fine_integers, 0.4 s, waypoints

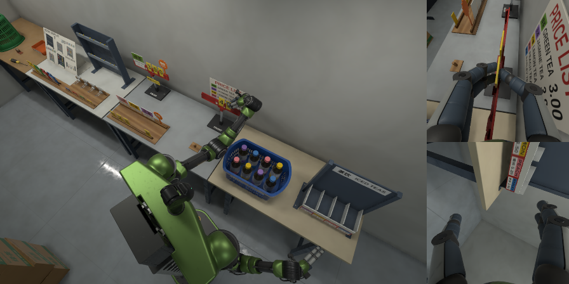R 465 -537 109, 90 -20 -39, 43 29 85, 126, tips 0 -75 146, 12 74 147, -12 74 147. L 705 439 284, -36 68 -64, 91 41 -7, 0, tips 0 8 145, 12 -7 146, -12 -7 146. Base. Camera 4 -285 1442, 32 41 -86, 78 -62 -1
46503,-53746,10854,13032,15512,6213,12610,0,-7485,14559,1151,7368,14672,-1152,7368,14672,70508,43895,28444,-12897,-19249,-5202,0,0,751,14495,1151,-741,14592,-1152,-718,14602,0,0,0

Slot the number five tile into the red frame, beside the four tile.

46518,-53748,10840,13034,15511,6217,12610,0,-7483,14560,1152,7360,14675,-1151,7360,14675,70514,43948,29607,-12895,-19248,-5206,360,0,1131,14517,1151,-1105,14619,-1151,-1087,14628,4,-6,-1
